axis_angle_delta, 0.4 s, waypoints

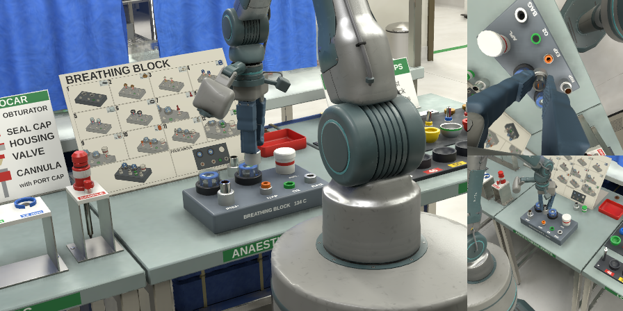R 473 28 147, -2 3 -100, -72 69 3, 20. Base. Camera -941 559 673, 89 -31 -34, -35 -93 -6

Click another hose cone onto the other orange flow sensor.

position: -3.0 -1.4 -3.1; rotation: -0.48 0.88 0.01 0.6; gripper: 0.0
base: 0.0 0.0 0.0
